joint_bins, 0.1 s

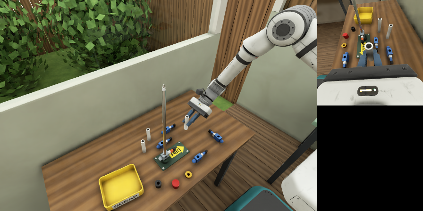R joints -7 58 99 77 57 29, 581 253 124, -7 82 -57, 100 8 -1, 17. Torso joints 529. Camera 174 643 751, 64 -37 -68, -52 -85 -3

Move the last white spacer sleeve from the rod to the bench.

128 136 124 130 127 124 3 128
